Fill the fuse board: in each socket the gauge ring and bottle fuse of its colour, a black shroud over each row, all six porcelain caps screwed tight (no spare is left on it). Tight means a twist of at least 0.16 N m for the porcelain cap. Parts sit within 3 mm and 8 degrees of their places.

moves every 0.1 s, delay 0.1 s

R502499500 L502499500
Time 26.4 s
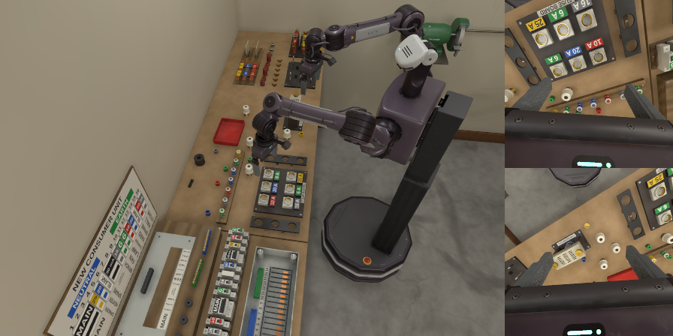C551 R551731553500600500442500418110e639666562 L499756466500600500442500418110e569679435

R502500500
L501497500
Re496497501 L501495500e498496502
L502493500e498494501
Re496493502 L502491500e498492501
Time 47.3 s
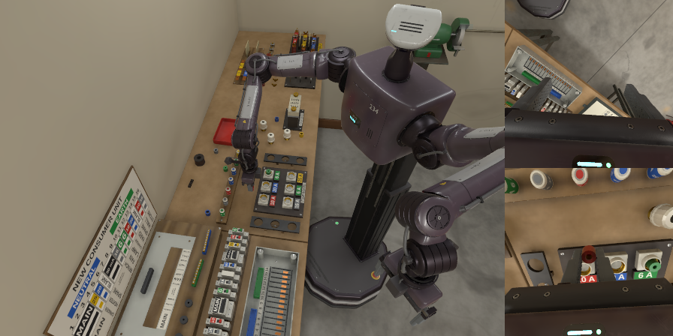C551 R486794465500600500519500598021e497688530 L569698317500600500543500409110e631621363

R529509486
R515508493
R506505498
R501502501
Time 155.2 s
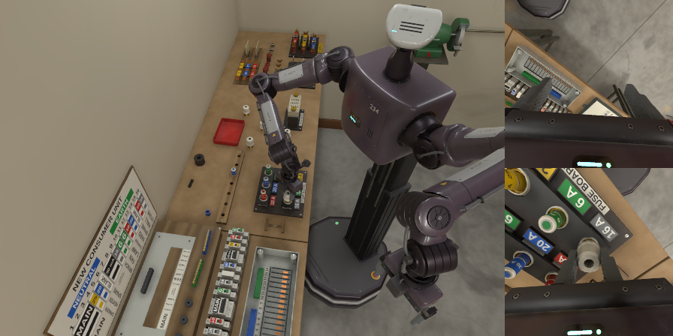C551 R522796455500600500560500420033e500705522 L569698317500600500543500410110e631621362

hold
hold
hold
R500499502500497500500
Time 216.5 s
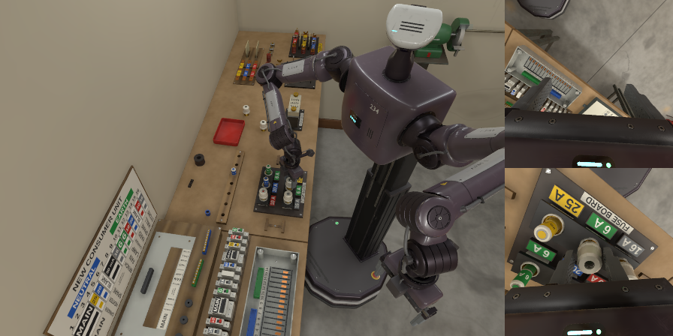C551 R525796472500600500547500412043e507708541 L569699317500600500543500410110e631621362

R500499501500497500500
R500499501500480500500
R500499500500461500500e495494497
R501499500500450500500
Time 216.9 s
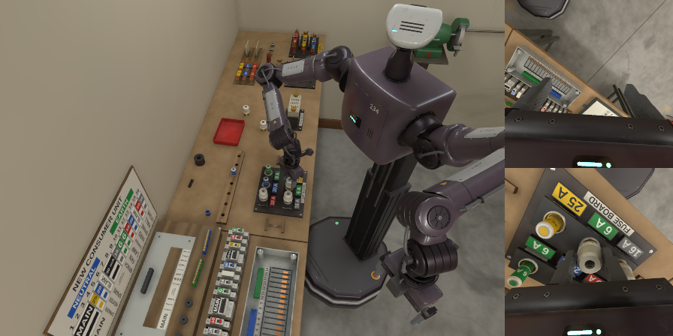C551 R525796472500600500558500419041e507707541 L569698317500600500543500410110e631621362

R501500501500446500500
R501500502500445500500
R500499502500445500500e495492497
R501499502500445500500
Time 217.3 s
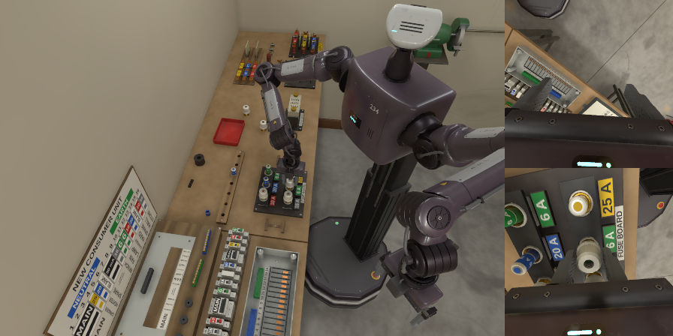C551 R525796472500600500599500485041e506705540 L569698317500600500543500410110e631621362

R501500501500445500500
R501500501500445500500e495493496
R500499501500445500500
R500499501500445500500
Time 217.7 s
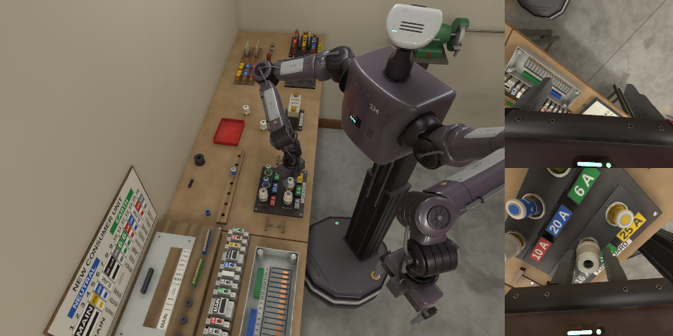C551 R525796472500600500578500563041e504702538 L569698317500600500543500410110e631621362

R501500501499445500500e497493496
R501500501499445500500
R501499502500445500500
R501499501500445501500e495491493
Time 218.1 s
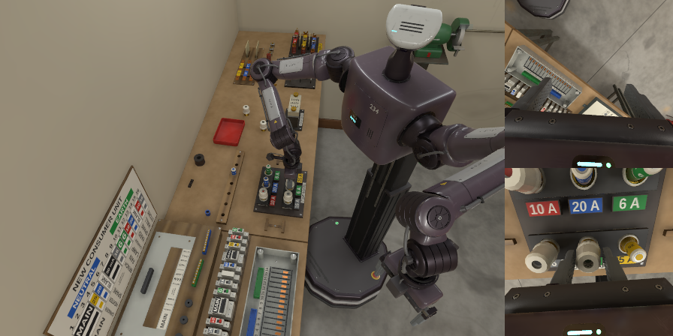C551 R525796472500600500505500600041e502699537 L569698317500600500543500410110e631621362

R500500501500445501500
R500500501500445500500
R501499501500445500500
R501499501500445500500e495490494
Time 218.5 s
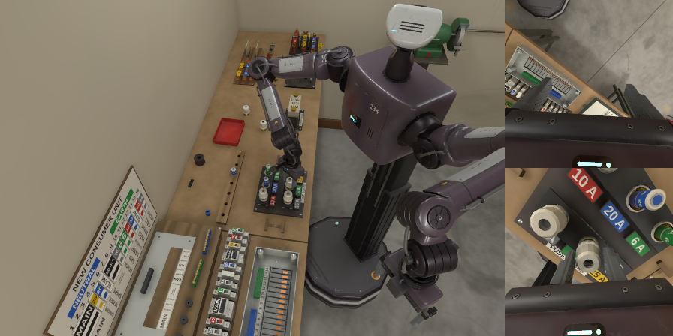C551 R525796472500600500429500571041e500695535 L569698317500600500543500410110e631621362

R501499501500446500500
R500499501500448500500
R500500501500454500500
R501500502500472500500
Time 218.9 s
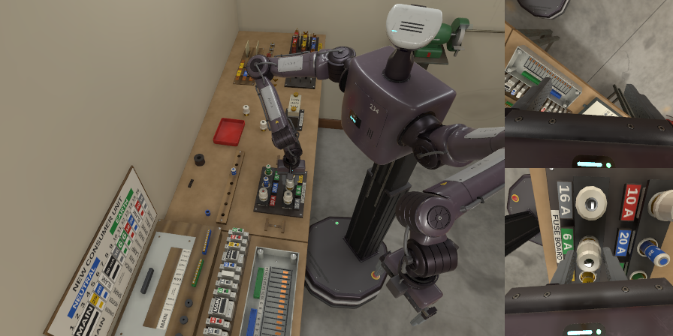C551 R525796472500600500400500497041e499691532 L569699317500600500543500410110e631621362

hold
hold
R501500501500500500460
hold
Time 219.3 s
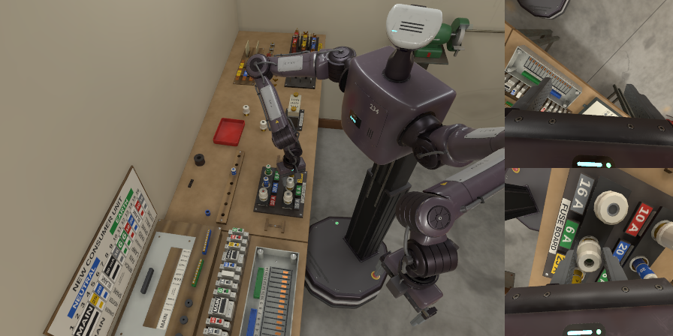C551 R525796472500600500404500472041e498690532 L569698317500600500543500410110e631621362

hold
hold
hold
hold
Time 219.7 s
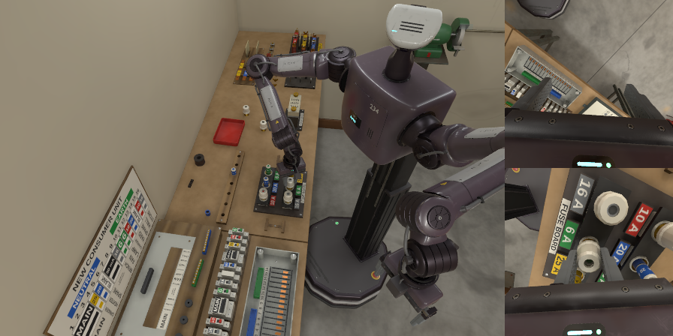C551 R525796472500600500404500472034e498690531 L569698317500600500543500410110e631621362

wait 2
R501500502500520500500e500501501
R501500502499541500500
R501500502499551500500
R501500502500554500500
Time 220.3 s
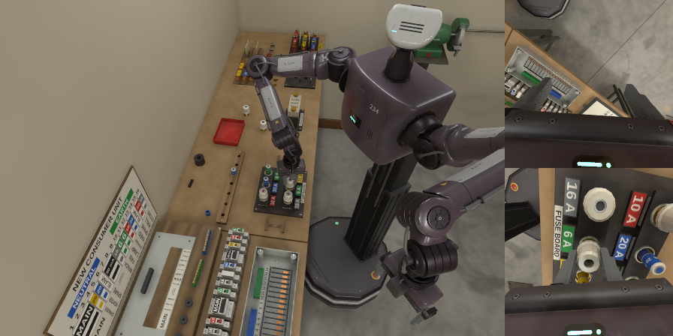C551 R525796472500600500401500512033e499693533 L569699317500600500543500410110e631621362

R501500502499555500500e504508505
R501500502499555500500
R501500502500555500500
R501500502499555500500
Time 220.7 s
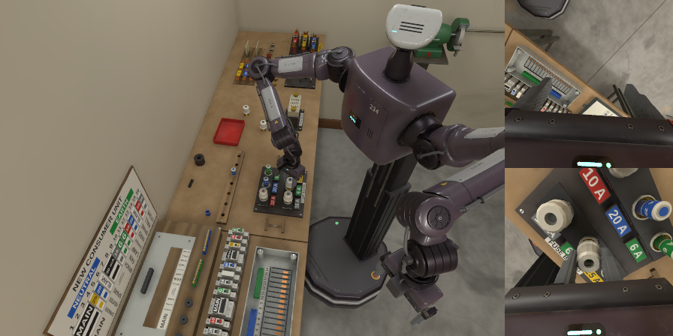C551 R525796472500600500434500575033e500695535 L569699317500600500543500410110e631621362

R501500502499555500500e503505504
R501499502499555500500
R501499502499555500500
R501499502499555500500
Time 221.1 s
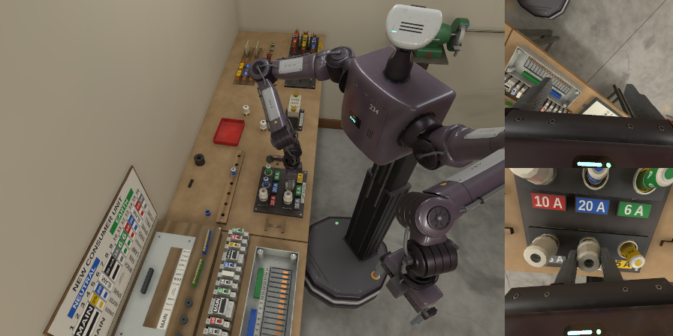C551 R525796472500600500512500599033e502698537 L569699317500600500543500410110e631621363

R501499502499555500500
R501499502500554500500
R501499502500555500500e503505502
R501499502500555500500
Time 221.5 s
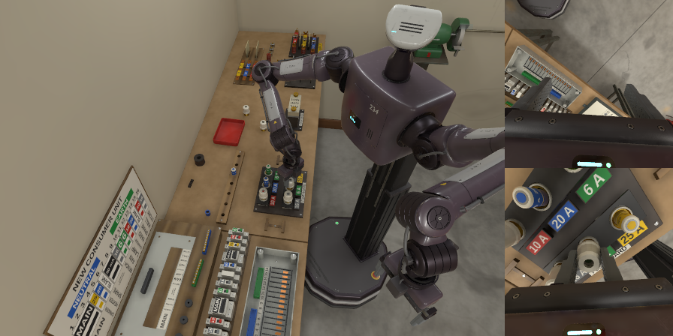C551 R525796472500600500581500558033e504702539 L569698317500600500543500410110e631621363

R501499502500555500500
R501499502500555500500
R501499502500555500500e502505501
R501499502500554500500
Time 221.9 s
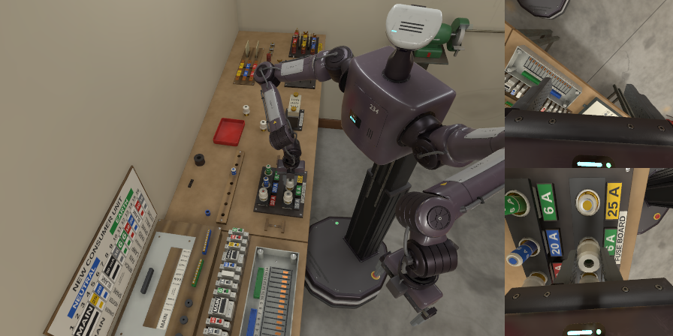C551 R525796472500600500595500468033e506706540 L569699317500600500543500409110e631621362

R501499502500552500500
R501499502500547500510
R501499502500528500508
R501499502500509500500
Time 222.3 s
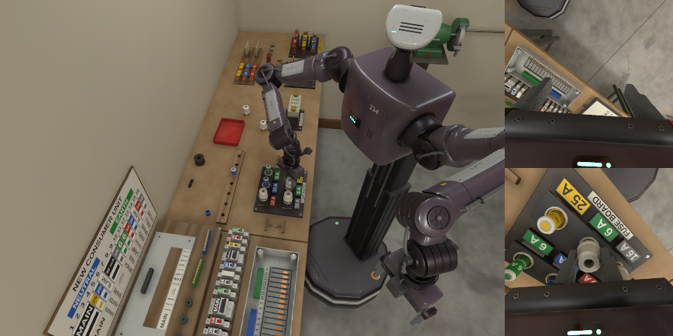C551 R525796472500600500554500416033e507708541 L569698317500600500543500410110e631621363

hold
hold
R500499501
R500500500500496500500
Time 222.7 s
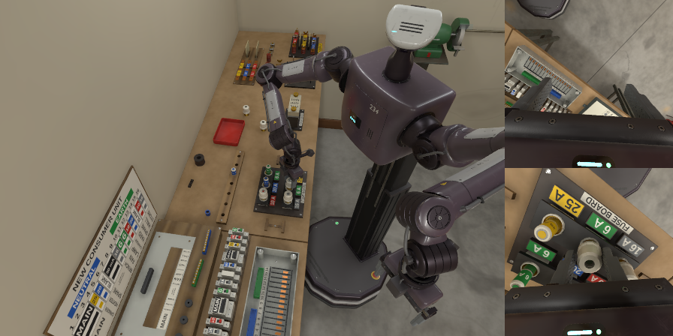C551 R525796472500600500547500412041e508708541 L569698317500600500543500409110e631621363

R500500500500480500500e496495497
R500499501500461501500
R500499501500450500500
R501500501500447500500
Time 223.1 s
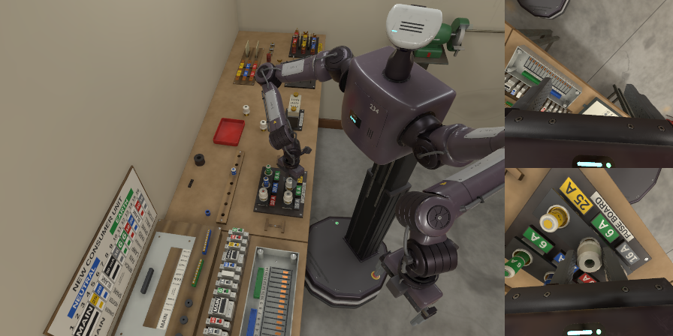C551 R525796472500600500572500430041e507706541 L569698317500600500543500410110e631621362

R501500501500446500500
R501499501500445500500e495493496
R501499501500445500500
R500500501500445500500
